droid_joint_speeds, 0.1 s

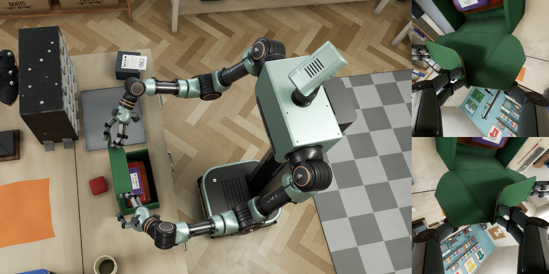R joints 29 8 80 55 -70 -108, 688 -136 212, 55 68 -49, -45 73 51, 58, tips 0 -37 145, 12 39 147, -12 36 147. L joints 28 8 81 54 -69 -107, 685 133 211, 55 -67 -49, 44 74 -51, 60, tips 0 39 145, 12 -40 146, -12 -37 146. Torso joints 859. Base. Camera 616 490 1652, -19 -36 -91, -97 23 11

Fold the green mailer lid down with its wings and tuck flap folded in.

[-0.33, -0.36, 0.57, -0.95, 0.11, 0.81, 0.63, 0.000, 0.017, -0.005, 0.000, -0.016, -0.006, 0.000, -0.016, -0.005, -0.33, -0.39, 0.55, -0.98, 0.11, 0.81, 0.61, 0.000, -0.023, -0.003, 0.000, 0.014, 0.001, 0.000, 0.017, 0.001, 0.000, 0.000, 0.000, 0.00]
